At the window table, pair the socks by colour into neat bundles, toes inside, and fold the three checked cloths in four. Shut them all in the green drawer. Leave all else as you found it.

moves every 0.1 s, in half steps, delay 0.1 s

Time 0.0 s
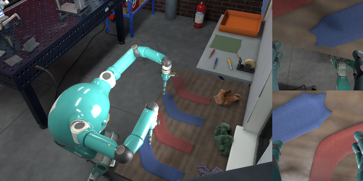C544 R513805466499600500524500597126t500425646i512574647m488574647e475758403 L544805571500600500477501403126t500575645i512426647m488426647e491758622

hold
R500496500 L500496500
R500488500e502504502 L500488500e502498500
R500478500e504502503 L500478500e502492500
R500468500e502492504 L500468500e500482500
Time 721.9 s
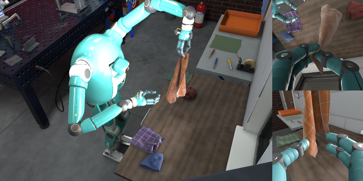C544 R521769514588511546546500411030t500476646i512523647m488523647e404769452 L564707536493596473579522557000t500502642i512496644m488493646e519663607

hold
hold
hold
hold
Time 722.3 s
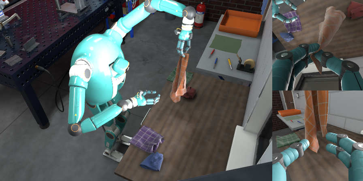C544 R521769514588511546546500411030t500476646i512523647m488523647e404769452 L564707536493596473579522557000t500502642i512496644m488493646e519663607

hold
hold
hold
hold
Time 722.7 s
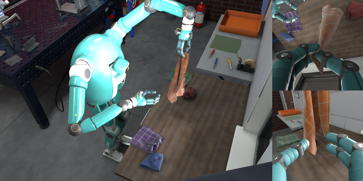C544 R521769514588511546546500411030t500476646i512523647m488523647e404769452 L564707536493596473579522557000t500502642i512496644m488493646e519663607

hold
hold
hold
hold
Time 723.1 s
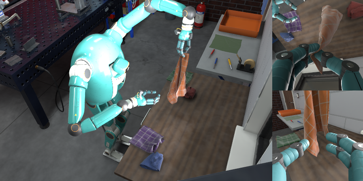C544 R521769514588511546546500411030t500476646i512523647m488523647e404769452 L564707536493596473579522557000t500502642i512496644m488493646e519663607

hold
hold
hold
hold
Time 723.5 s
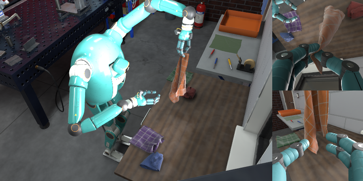C544 R521769514588511546546500411030t500476646i512523647m488523647e404769452 L564707536493596473579522557000t500502642i512496644m488493646e519663607

hold
hold
hold
hold
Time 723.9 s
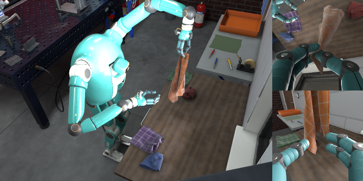C544 R521769514588511546546500411030t500476646i512523647m488523647e404769452 L564707536493596473579522557000t500502642i512496644m488493646e519663607

hold
hold
hold
hold
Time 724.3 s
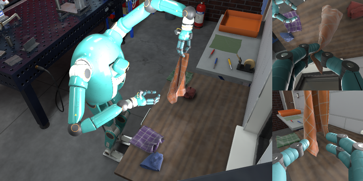C544 R521769514588511546546500411030t500476646i512523647m488523647e404769452 L564707536493596473579522557000t500502642i512496644m488493646e519663607

hold
hold
hold
hold
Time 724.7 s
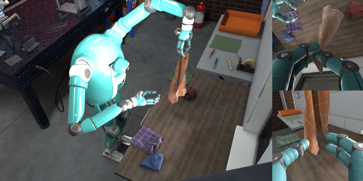C544 R521769514588511546546500411030t500476646i512523647m488523647e404769452 L564707536493596473579522557000t500502642i512496644m488493646e519663607

hold
hold
hold
hold
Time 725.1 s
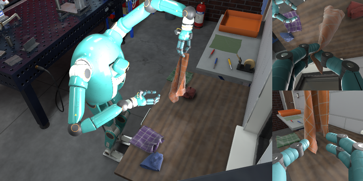C544 R521769514588511546546500411030t500476646i512523647m488523647e404769452 L564707536493596473579522557000t500502642i512496644m488493646e519663607

hold
hold
hold
hold
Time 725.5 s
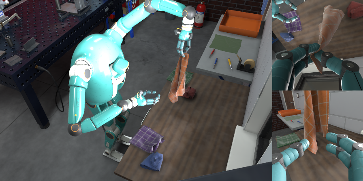C544 R521769514588511546546500411030t500476646i512523647m488523647e404769452 L564707536493596473579522557000t500502642i512496644m488493646e519663607

hold
hold
hold
hold
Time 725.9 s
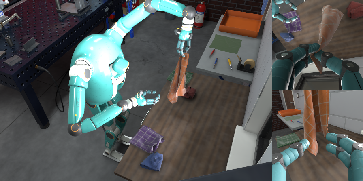C544 R521769514588511546546500411030t500476646i512523647m488523647e404769452 L564707536493596473579522557000t500502642i512496644m488493646e519663607

hold
hold
hold
hold
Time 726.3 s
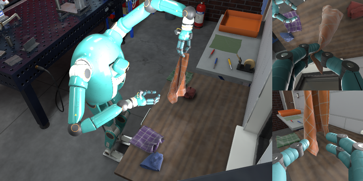C544 R521769514588511546546500411030t500476646i512523647m488523647e404769452 L564707536493596473579522557000t500502642i512496644m488493646e519663607

hold
hold
hold
hold
